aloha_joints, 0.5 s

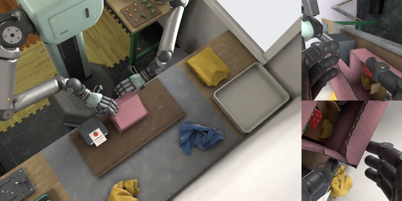R joints 33 40 -107 120 63 -38 4, 464 -37 121, 83 38 -41, 19 49 85, 38, tips 0 -28 144, 23 27 146, 0 27 147, -23 27 147. L joints 47 58 -88 106 -25 25 32, 400 66 107, -7 -90 -43, 4 43 -90, 39, tips 0 29 145, 23 -27 147, 0 -27 147, -23 -27 147. Torso joints 816. Base. Camera 837 -249 1484, -21 29 -93, 60 79 11
[0.812, 1.019, -1.536, 1.852, -0.433, 0.430, 0.551, 0.31, 0.000, 0.029, 0.145, 0.023, -0.027, 0.147, 0.000, -0.027, 0.147, -0.023, -0.027, 0.147, 0.576, 0.705, -1.872, 2.091, 1.094, -0.657, 0.074, 0.30, 0.000, -0.028, 0.144, 0.023, 0.027, 0.146, 0.000, 0.027, 0.147, -0.023, 0.027, 0.147, 0.816, 0.000, 0.000, 0.000]

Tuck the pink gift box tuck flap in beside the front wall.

[0.799, 0.994, -1.543, 1.808, -0.426, 0.441, 0.530, 0.30, 0.000, 0.028, 0.144, 0.023, -0.026, 0.147, 0.000, -0.027, 0.147, -0.023, -0.026, 0.147, 0.660, 0.788, -1.786, 2.198, 0.823, -0.863, 0.412, 0.30, 0.000, -0.029, 0.144, 0.023, 0.026, 0.147, 0.000, 0.027, 0.147, -0.023, 0.027, 0.147, 0.816, 0.000, 0.000, 0.000]
